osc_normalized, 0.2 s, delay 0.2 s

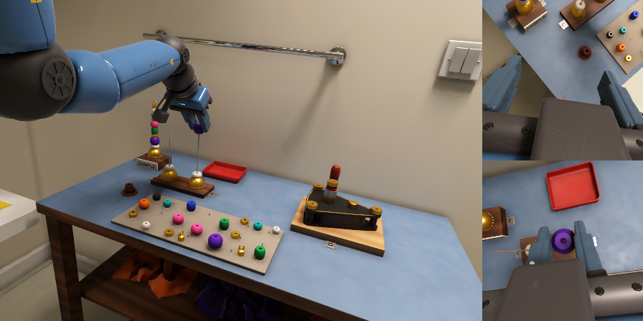R 599 -149 193, 64 4 -77, 5 -100 0, 28. L 464 120 239, 45 -45 -77, -70 -71 0, 94. Camera -67 -547 399, 86 35 -36, 41 -91 10

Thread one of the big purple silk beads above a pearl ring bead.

[-0.002, 0.002, -0.232, 0.000, 0.000, 0.000, 1.00, 0.000, 0.000, 0.000, 0.000, 0.000, 0.000, -1.00]
